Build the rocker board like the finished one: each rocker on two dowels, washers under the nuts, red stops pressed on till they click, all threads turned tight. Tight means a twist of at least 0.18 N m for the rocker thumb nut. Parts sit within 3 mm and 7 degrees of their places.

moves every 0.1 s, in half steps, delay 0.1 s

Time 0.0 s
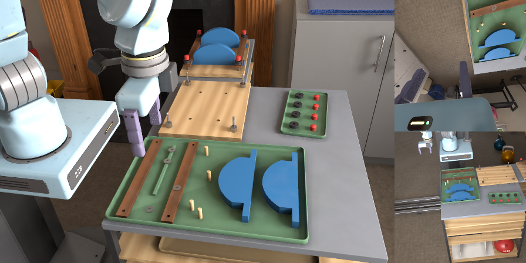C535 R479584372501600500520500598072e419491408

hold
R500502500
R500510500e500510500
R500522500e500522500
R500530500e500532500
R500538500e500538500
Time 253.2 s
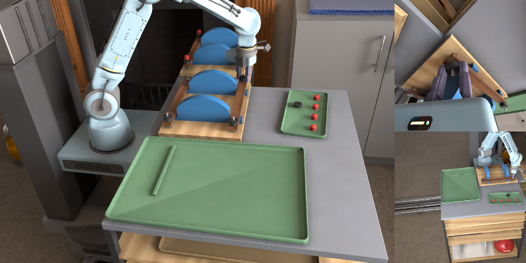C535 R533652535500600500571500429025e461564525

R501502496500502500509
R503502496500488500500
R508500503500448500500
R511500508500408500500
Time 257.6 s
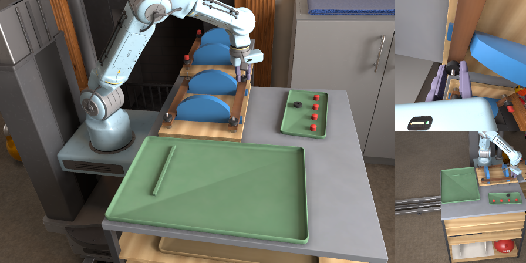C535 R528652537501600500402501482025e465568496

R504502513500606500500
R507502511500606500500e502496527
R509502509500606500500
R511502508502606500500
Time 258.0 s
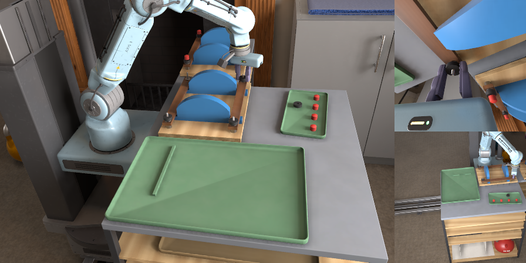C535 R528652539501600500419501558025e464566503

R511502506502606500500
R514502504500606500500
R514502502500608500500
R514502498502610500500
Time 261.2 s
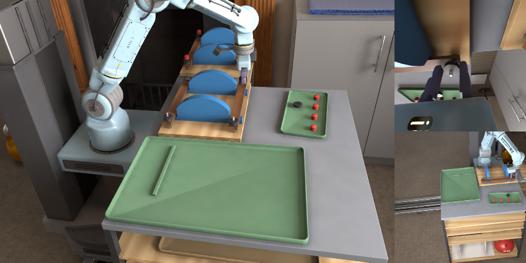C535 R531652541500600500497500600034e464566510

R489500494500394500500e498500471
R489500492500394500500
R490500488500396500500
R492500487500396500500
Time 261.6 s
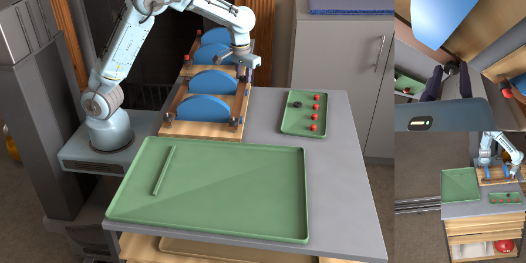C535 R528652540500600500425500566034e464566504

R496500485500394500500
R500500486500394500500
R502500486500396500500e508514461
R504500486500400500500
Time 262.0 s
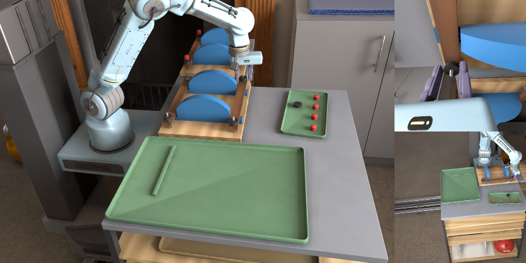C535 R527652537500600500400500491034e464567497

R508500487500398500500
R509500491500400500500
R509500491500400500500
R511502493500400500500e528540447
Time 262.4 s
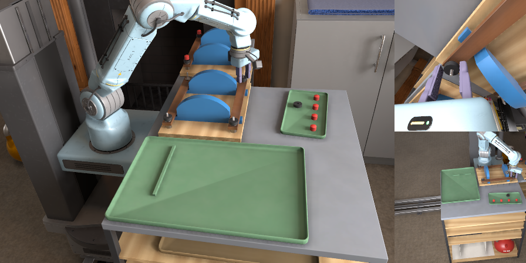C535 R528652534501600500435500424034e467571490

R513502496500408500466e540560431
R510500499502446500500e529544456
R503498507e512516490
hold
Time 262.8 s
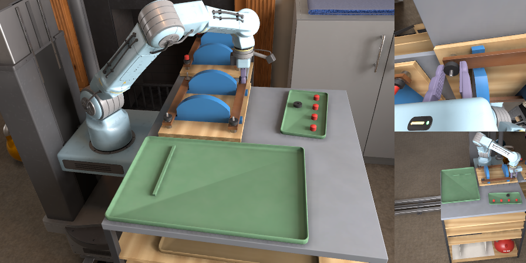C535 R531652534501600501491501400027e473580479

hold
R494500501500544500500e480466538
R490500503500586502500e464442566
R489500505500602502500e466450566
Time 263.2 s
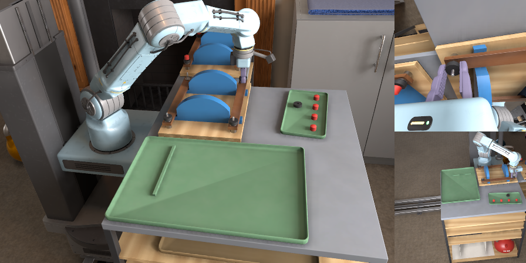C535 R530652534501600501478501402025e471578482

R489500507500604500500
R491500509500604500500
R492500511500604500500
R496500512500604502500
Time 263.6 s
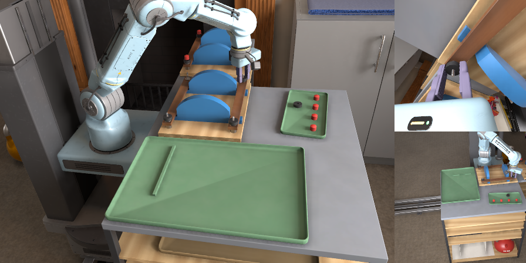C535 R528652535501600501416501446025e466569493

R498500512500606502500
R500500512500606500500
R504500513500608500500
R506500513500608502500e502496529
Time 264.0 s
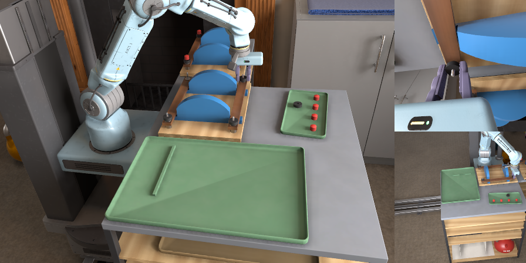C535 R528652538501600500402501522025e463566501

R508500511500606502500e505498525
R511502510500606500500e502498527
R511502506500608500500
R514502504500608500500
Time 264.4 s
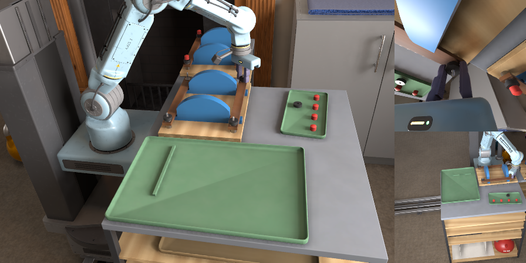C535 R529652540501600500449500586025e463565508

R514502502500606500500
R514502500500608500500
R513502496500608500500
R513502494500608500500
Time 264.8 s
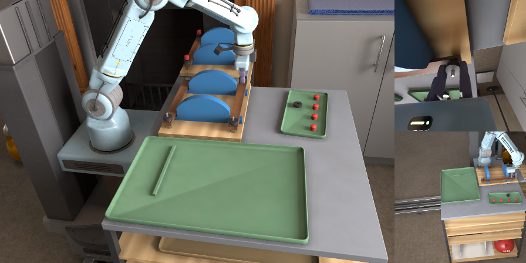C535 R532652540501600500528500596025e464565514

R511502492500608500500
R510502489500606500500
R508502489500606500500
R504502488500596500500e499500510
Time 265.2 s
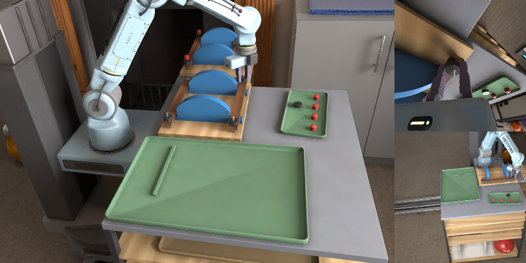C535 R534652539500600500589500545025e464565519

R501502490500578498500
R501502492500560498500
R501502494500544500500
R501502496500528500500
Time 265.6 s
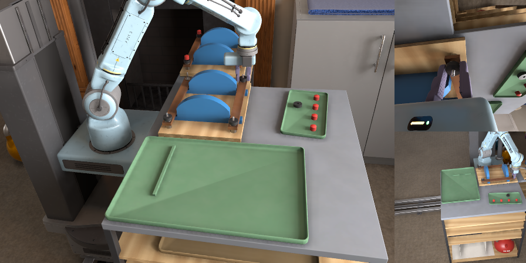C535 R534652537501600500599499487025e463565521

hold
hold
R500502498500504500510
R500500498500504500508
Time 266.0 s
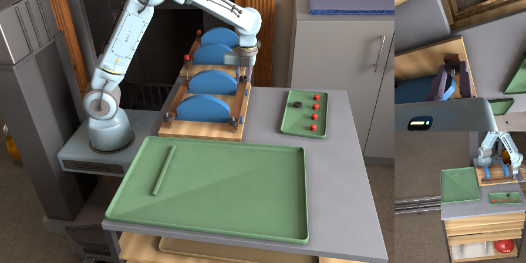C535 R534652537500600500597500476025e463565522

hold
hold
hold
hold
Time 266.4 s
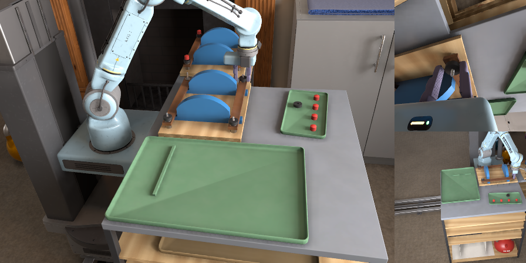C535 R534653536500600500597500474033e463565522

R502478500
R504458499500498500503
R507460495500492500500
R516478490500480500500
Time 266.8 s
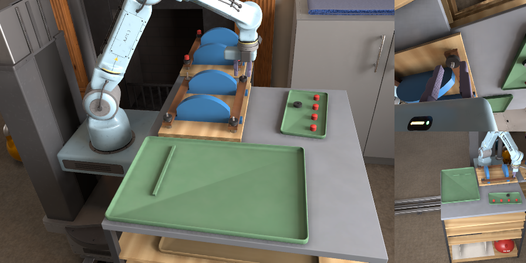C535 R535647536501600500597499476035e461564522

R531496478500456500500
R547512466500432500500
R556520462500416500500
R558520460500412500500
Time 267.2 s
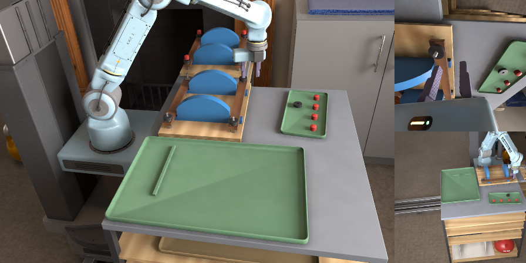C535 R542647531500600500599500514036e466566518

R561520456500410500500
R563522456500408500500
R561520458500408498500
R559520458500410498500
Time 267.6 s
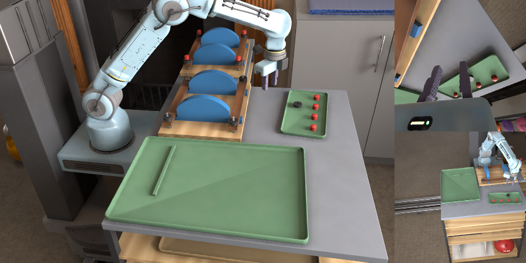C535 R556651521500600500567500574036e477575511

R559520456498412500500
R558520460498416500500e548558464
R547516468500430500500e538550471
R534512475500448500500
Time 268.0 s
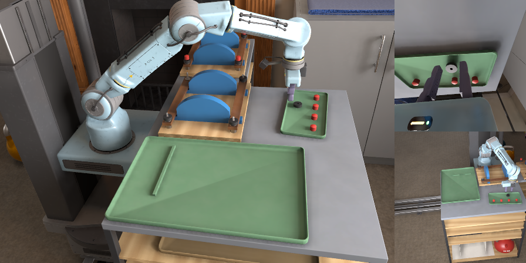C535 R569655512500600500509500600036e488587503

R518506488500470498500
hold
R500500500
hold
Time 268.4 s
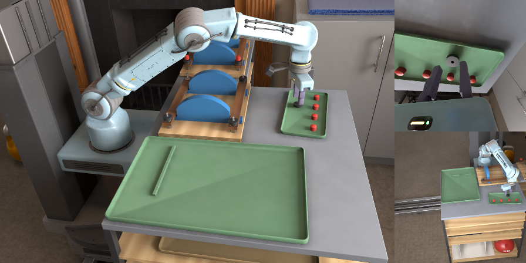C535 R572656510501600500490500599036e492592501

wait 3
R500502500
R500506500
R500512500
R500516500
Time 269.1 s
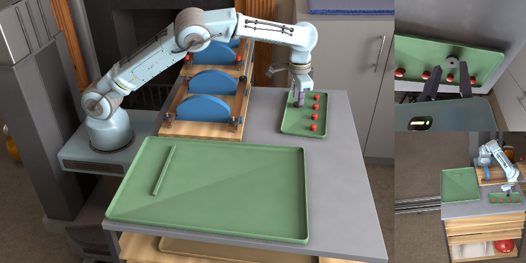C535 R572657510501600500490500600036e492592501

R500520498
R499520496
R501514496
R500506498
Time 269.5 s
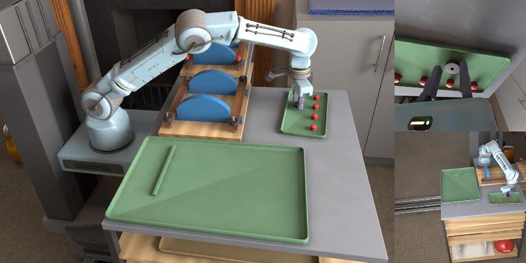C535 R572661509501600500490500600036e492593500

hold
hold
R500500500500500500464
hold
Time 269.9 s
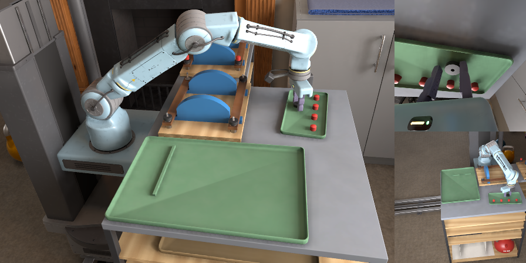C535 R572662509501600500490500600036e492593500

hold
hold
hold
hold
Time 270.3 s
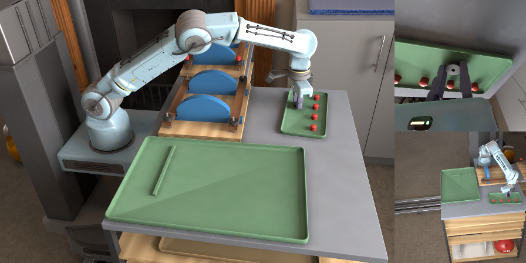C535 R572662509501600500490500600025e492593500

hold
hold
R500476500
R496450501
R479432509
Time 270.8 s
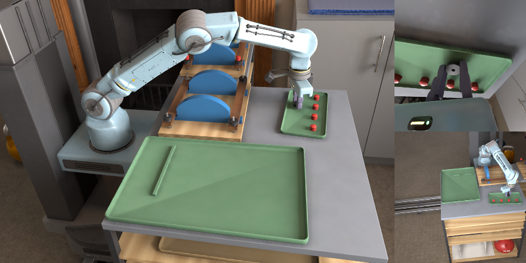C535 R572660509501600500490500600025e492593500

R459434518500496502500
R440448526500470502500
R425466532500444500500
R412476536500438500500
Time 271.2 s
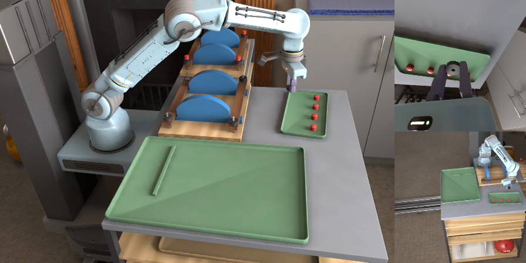C535 R564647513501600500481501598025e484583501

R405478541500442500500
R401478542500444500500e422444497
R399478542500444502500
R401480540500446502500
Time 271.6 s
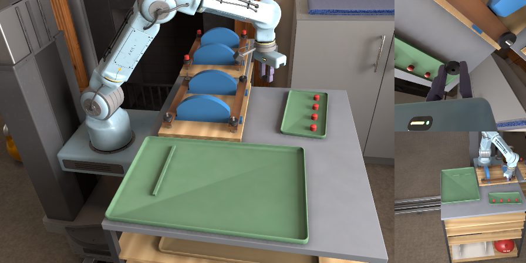C535 R543642522501600500439501580025e467569500

R401480542502444500500
R399480542502444500500
R401480542500446502500
R401478542500446502500
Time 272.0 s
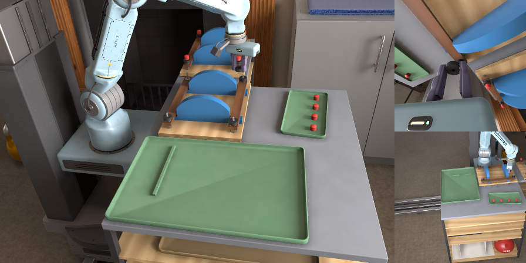C535 R521638530501600500412501547025e449559503

R401478542500446500500
R401478542500446500500
R403480541500444502500
R416486536502438502500
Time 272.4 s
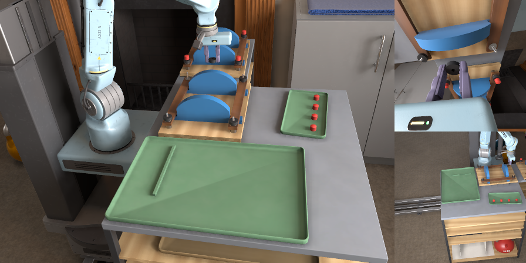C535 R499633540501600500400501508025e428552513

R431494529502440500500
R444508522502460500500
R457520518
R470534514500498502500
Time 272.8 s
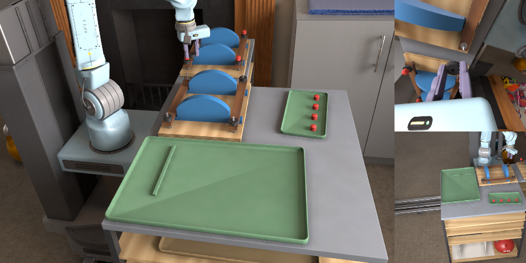C535 R483632547501600500405501468025e410551525

R478542511
R489544505
R496538501
R498522502
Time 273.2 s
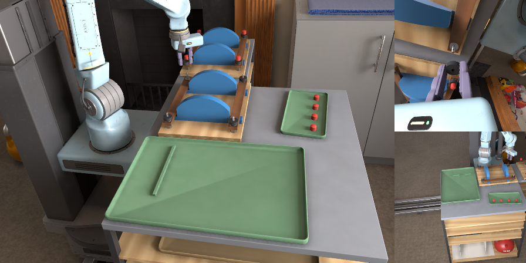C535 R478641549500600500406500467025e410551525

hold
R500500500
hold
hold
